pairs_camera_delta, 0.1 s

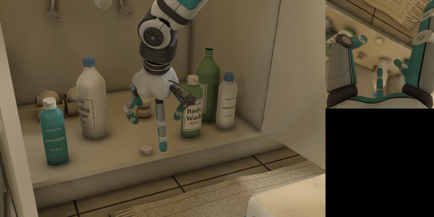R -23 10 834, -7 67 74, -99 -13 3, 88, tips 0 -58 147, 113 -37 129, 29 40 147, -29 40 147, -113 -37 130. Camera 657, 1 -91 -42

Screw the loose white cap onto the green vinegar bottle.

position x=-6 y=+6 z=+32 rotation rx=+5.8 ry=+0.0 rz=+2.4 grip=-19 thumb thumb_x=+0 thumb_y=+9 thumb_z=+0 index index_x=+0 index_y=+0 index_z=+0 middle middle_x=-7 middle_y=-10 middle_z=+0 ring ring_x=+7 ring_y=-10 ring_z=+0 little little_x=+0 little_y=+0 little_z=+0
